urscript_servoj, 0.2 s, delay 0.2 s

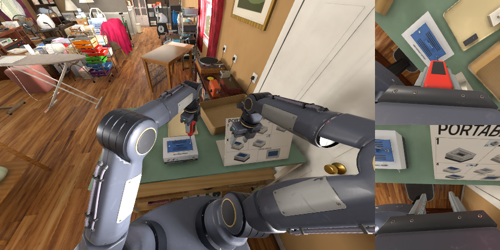R joints 14 -5 1 115 -21 67 -5, 313 -329 253, 0 0 -100, 0 -100 0, 57. L joints -51 56 -16 60 -2 78 84, 462 -134 239, 0 0 -100, 69 -73 0, 42. Torso joints 583. Base. Camera 41 -12 736, 65 -16 -74, -24 -97 0
servoj([0.2357, -0.0888, 0.0206, 2.0022, -0.3684, 1.1775, -0.0791]) # right
rq_move(123) # right
servoj([-0.8898, 0.9822, -0.2822, 1.0502, -0.0265, 1.3649, 1.4696]) # left
rq_move(158) # left
set_torso([0.583])
set_base([0.000, 0.000, 0.0000])

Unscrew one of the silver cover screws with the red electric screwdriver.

servoj([0.2354, -0.0900, 0.0210, 2.0044, -0.3687, 1.1761, -0.0780]) # right
servoj([-0.8777, 0.9190, -0.2904, 1.0756, -0.0376, 1.3935, 1.4415]) # left
rq_move(189) # left
set_base([0.000, 0.000, 0.0004])
